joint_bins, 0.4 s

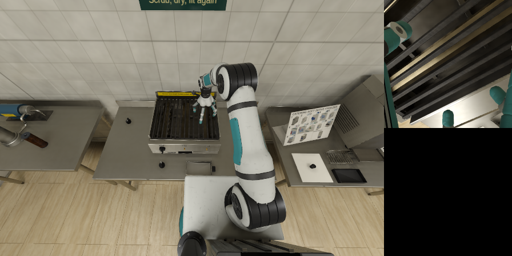R joints -11 53 81 -5 46 104, 676 97 250, 0 -7 -100, 0 -100 7, 127, tips 0 -76 146, 113 -36 130, 41 56 147, -41 56 147, -113 -37 129. Torso joints 871. Base. Camera 13 188 1044, 54 0 -84, 1 -100 0

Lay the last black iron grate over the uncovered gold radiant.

128 127 128 128 128 128 196 128 131 129 128 128 128 128 128 128 128 128 128 128 128 128 128 128 128 128
